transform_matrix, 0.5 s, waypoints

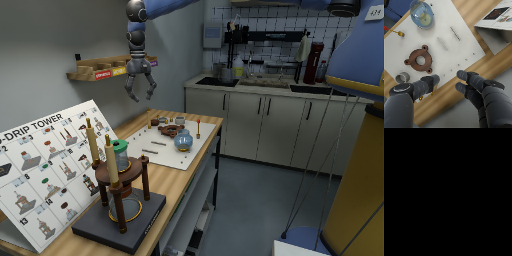R 886 -475 228, -1 0 -100, 96 27 -1, 36, tips 0 -30 177, 15 29 178, -15 28 178. Base. Camera 873 518 492, -21 -89 -40, -97 23 1
matrix: -0.271 0.963 -0.008 0.886 0.963 0.271 0.005 -0.475 0.007 -0.007 -1.000 0.228; gripper: 0.036; thumb: 0.000 -0.030 0.177; index: 0.015 0.029 0.178; middle: -0.015 0.028 0.178
base: 0.000 0.000 0.000

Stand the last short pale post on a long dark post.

matrix: -0.270 0.963 -0.009 0.857 0.963 0.270 0.001 -0.581 0.004 -0.008 -1.000 0.187
